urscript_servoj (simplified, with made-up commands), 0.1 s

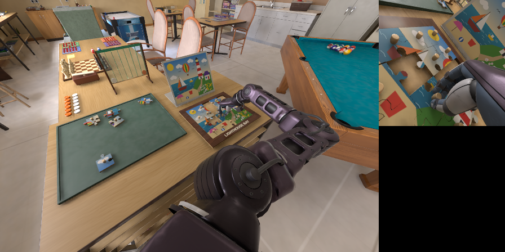R joints 111 130 -108 88 97 -55 -37, 187 -614 31, 0 -3 -100, 99 -17 0, 6, tips 13 28 105, 20 48 106, 6 46 106, -9 34 51, -18 33 47. Torso joints 589. Base. Head -60 48. Camera 88 -72 509, 34 -58 -74, -87 -50 0
servoj([1.9325, 2.2673, -1.8920, 1.5368, 1.6898, -0.9645, -0.6454])
rq_move(235)
set_thumb([0.013, 0.028, 0.105])
set_index([0.020, 0.048, 0.106])
set_middle([0.006, 0.046, 0.106])
set_ring([-0.009, 0.034, 0.051])
set_little([-0.018, 0.033, 0.047])
set_torso([0.589])
set_base([0.000, 0.000, 0.0000])
set_head([-1.0473, 0.8364])

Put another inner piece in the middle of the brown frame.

servoj([1.9303, 2.2674, -1.8880, 1.5376, 1.6905, -0.9672, -0.6446])
rq_move(206)
set_thumb([0.013, 0.023, 0.105])
set_index([0.020, 0.054, 0.106])
set_middle([0.006, 0.054, 0.106])
set_base([0.000, 0.000, -0.0002])
